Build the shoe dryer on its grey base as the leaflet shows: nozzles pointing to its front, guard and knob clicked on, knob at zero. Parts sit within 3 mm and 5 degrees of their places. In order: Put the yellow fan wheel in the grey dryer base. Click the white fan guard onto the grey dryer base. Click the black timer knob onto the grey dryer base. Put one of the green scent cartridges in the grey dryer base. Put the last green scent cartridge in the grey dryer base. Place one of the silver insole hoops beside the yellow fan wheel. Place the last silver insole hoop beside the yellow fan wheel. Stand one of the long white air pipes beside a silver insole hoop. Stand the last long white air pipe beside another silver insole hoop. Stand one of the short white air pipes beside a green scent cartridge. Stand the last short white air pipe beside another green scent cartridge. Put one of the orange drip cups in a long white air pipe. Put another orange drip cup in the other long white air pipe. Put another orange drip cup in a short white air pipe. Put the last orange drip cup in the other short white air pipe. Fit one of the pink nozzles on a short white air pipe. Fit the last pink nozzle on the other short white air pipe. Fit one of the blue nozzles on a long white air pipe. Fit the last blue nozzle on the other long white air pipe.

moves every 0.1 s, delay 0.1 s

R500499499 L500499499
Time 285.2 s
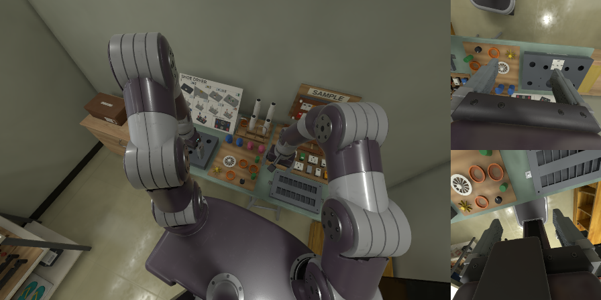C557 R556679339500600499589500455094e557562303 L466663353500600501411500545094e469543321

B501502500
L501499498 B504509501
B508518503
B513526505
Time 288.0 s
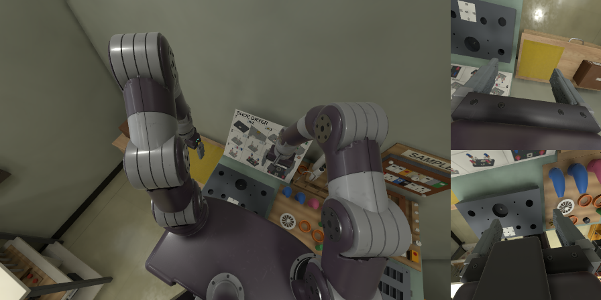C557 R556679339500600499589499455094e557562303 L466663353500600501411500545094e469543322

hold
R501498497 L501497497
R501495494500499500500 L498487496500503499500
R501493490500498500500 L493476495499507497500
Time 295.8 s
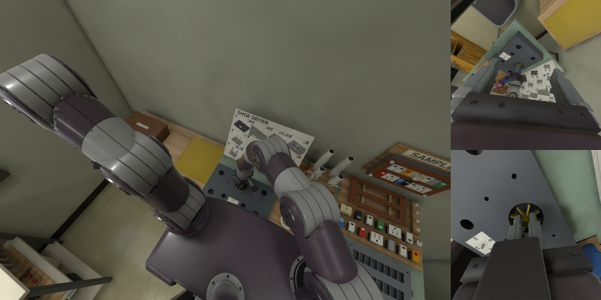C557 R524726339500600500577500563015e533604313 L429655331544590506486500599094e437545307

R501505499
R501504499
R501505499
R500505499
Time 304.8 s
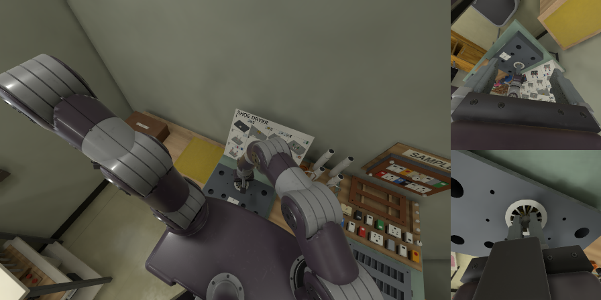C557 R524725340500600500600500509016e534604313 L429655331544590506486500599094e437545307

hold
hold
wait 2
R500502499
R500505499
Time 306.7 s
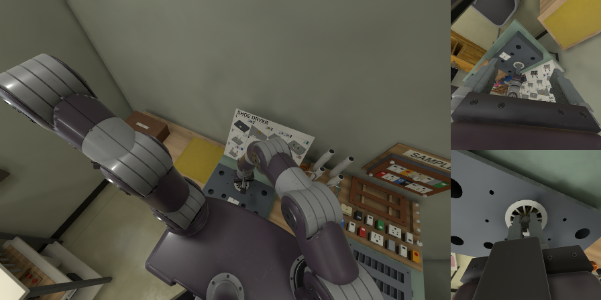C558 R524726339500600500600500509016e534604313 L429655331544590506486500599094e437545306

hold
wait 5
R501499499500500500526
hold
hold
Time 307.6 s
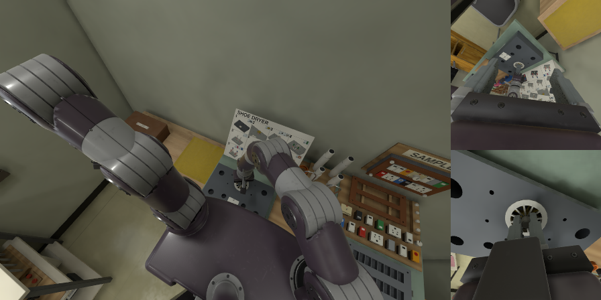C557 R524726339500600500600500509021e534604313 L429655331544590506486500599094e437545307

hold
hold
hold
R502486497500499500500
R505474494500498500500
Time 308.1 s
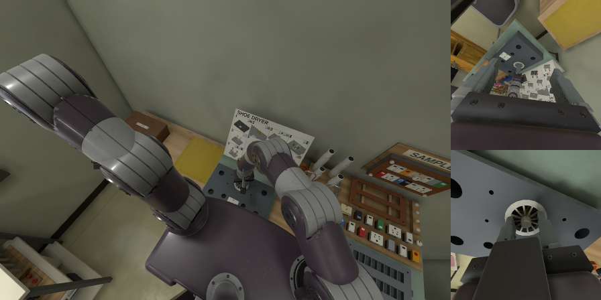C557 R524726339500600500600500509042e534604313 L429655331544590506486500599094e437545307

R512474486500496500500
R521481476499493500508
R529491468500490500500
R535499462500488500500
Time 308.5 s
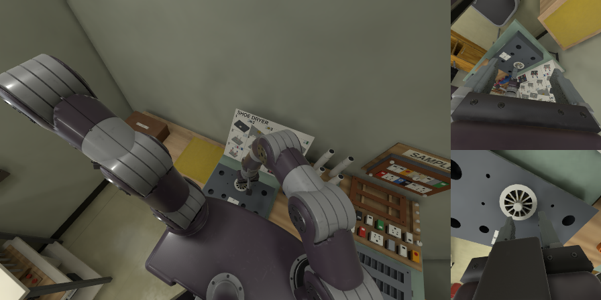C557 R529716334500600500599500516050e537593311 L429655331544590506486500599094e437545307

R538503459499488500500
R538505458499489499500
R538506458500491500500
R537506458500493500500
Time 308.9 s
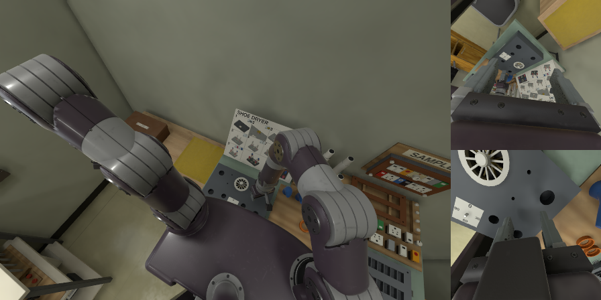C557 R545717317500600500594500533050e546590310 L429655331544590506486500599094e436545307

R538505457500495499500
R538505458500497499500
R538506458500500499500
R539506458499503499500
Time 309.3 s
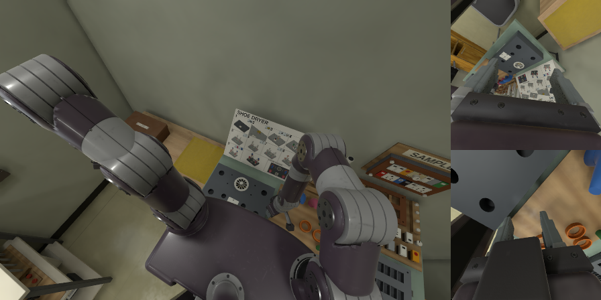C557 R561719299499600501591501540050e563593309 L429655331544590506486500599094e436545307

R540505457499506499500
R539505458500509499500
R539506458500513499500
R538506458499516498500
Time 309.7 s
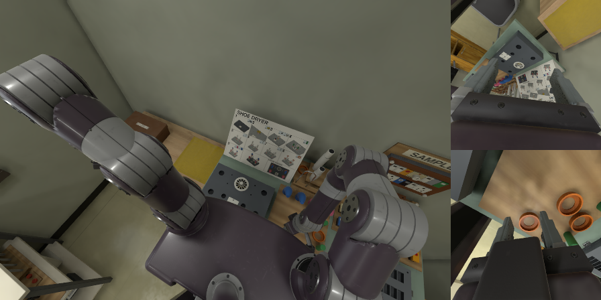C557 R577721281499600501594501533050e589598300 L429655331544590506486500599094e436545307

R535507460499516498500
R531509465499514499500
R521513475499510499500
R512515487499505499500
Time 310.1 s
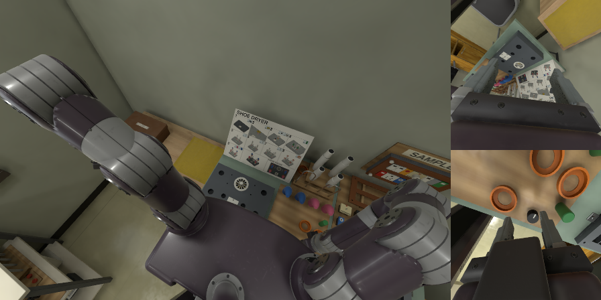C557 R592725265499600501599501511050e613602278 L429655331544590506486500599094e436546307

R506510495499502499500
R502503499
hold
hold
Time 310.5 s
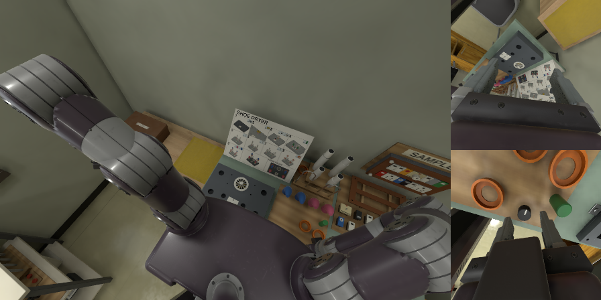C557 R595729261499600500600501506050e617607272 L429655331544590506486500599094e436546307

R499510500500501500500
R497519500500502500500
R498519500
R500514500
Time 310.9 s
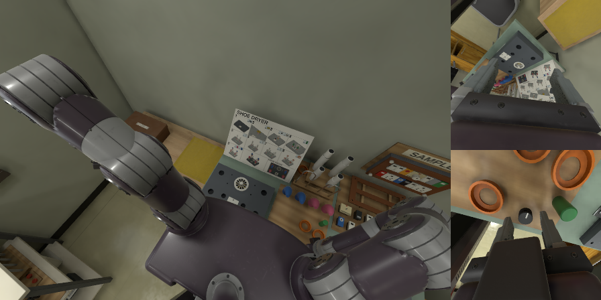C557 R594734261500600500600500505050e616611274 L429655331544590506486500599094e436546307

R500508500
hold
hold
R500499499500501500460
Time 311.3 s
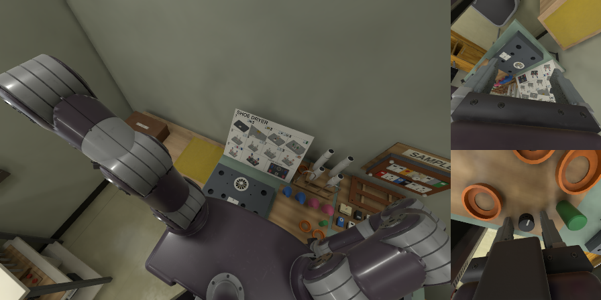C557 R594738261500600500600500505050e616615274 L429655331543590506486500599094e436546307

R500500499500501500460
R500500500500500500460
R501500500500500500490
R501500499500500500490
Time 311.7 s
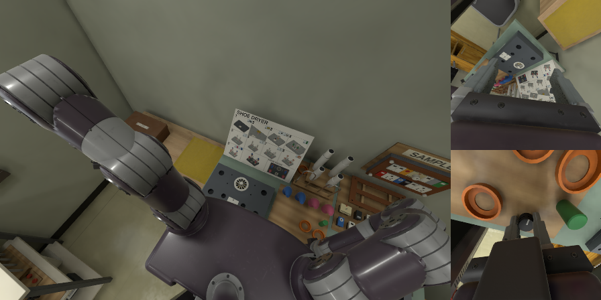C557 R594738261500600500600500504027e616615274 L429655331544590506486500599094e436546307

R500500499500500500490
hold
hold
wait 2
R498490502
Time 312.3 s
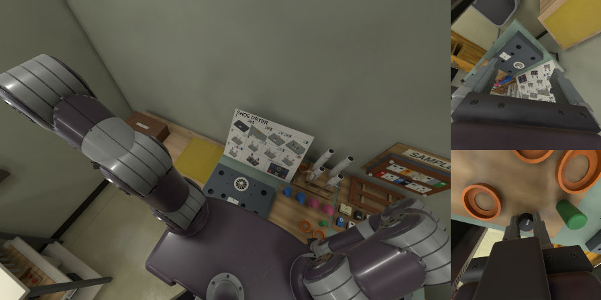C557 R594738261500600500600500504027e616615274 L429655331544590506486500599094e436546307

R493480504500498500500
R482477511500496500500
R470480518501493500500
R463482523501489500500
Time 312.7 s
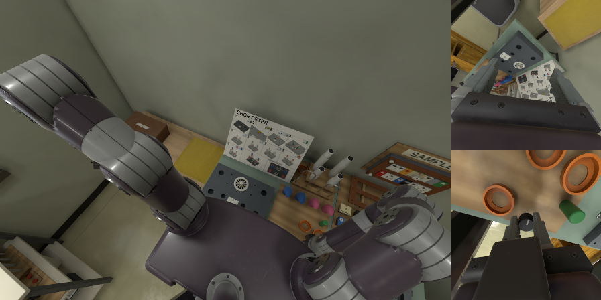C557 R588730265500600499600500508027e612609280 L429655331543590506486500599094e436546307

R458483526501487501500
R456483526500486502500
R456483526500486502500
R456483525501488501500
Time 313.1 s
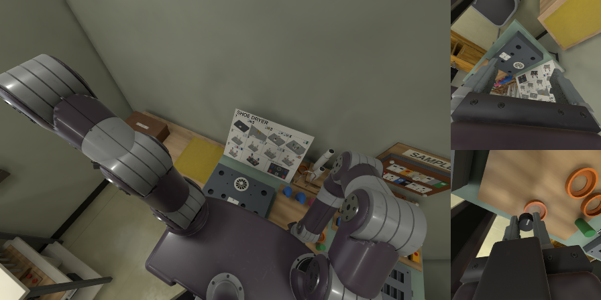C557 R571722276501600499596499527027e585602300 L429655331543590506486500599094e436545307

R457484525501491501500
R457485526500494502500
R457486525
R456487526500501502500
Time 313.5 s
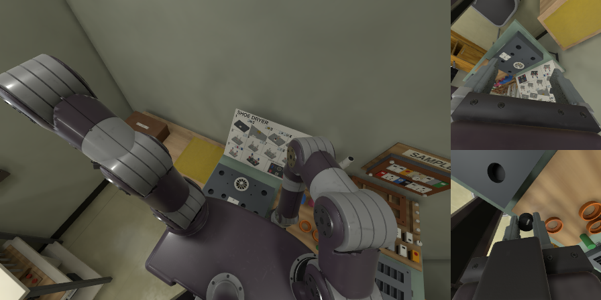C557 R553715287501600500592499538027e553592306 L429655331543590506486500599094e437545307

R456488526500505502500
R456492526500507501500
R456495527500509501500
R456500527500512501500
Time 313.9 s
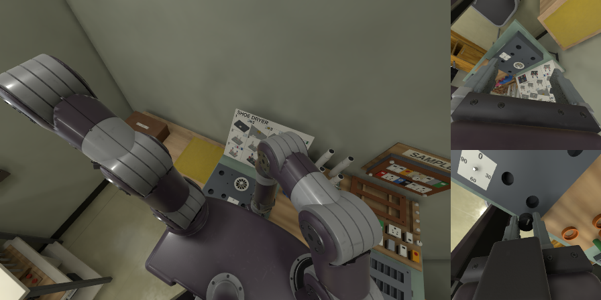C557 R533711299501600500595499530027e534585303 L429655331543590506486500599094e437545307

R457506527500513501500
R461511525501513501500
R466514522501512501500
R477516515501508501500
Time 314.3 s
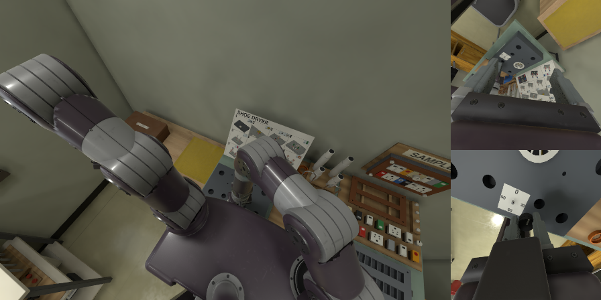C557 R516715310500600500599500511027e523587301 L429655331543590506486500599094e437545307

R488516507501504501500
R495511502
R499503500500501500500
hold
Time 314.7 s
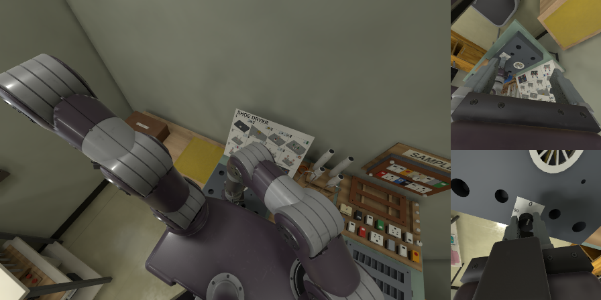C557 R511721313500600500600500506027e519595302 L429655331544590506486500599094e437545307

hold
R500500500
R501501501
R502502501
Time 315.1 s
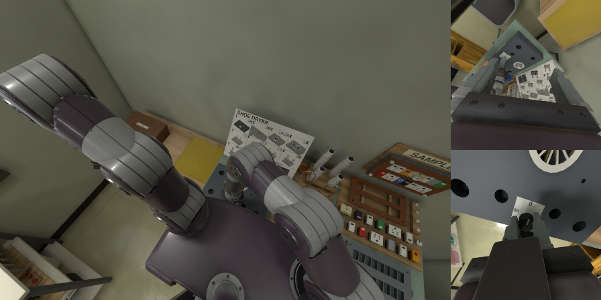C557 R511721313500600500600500505027e518595302 L429655331544590506486500599094e437545307

R501503501
R501504500
R501504499
R501505499
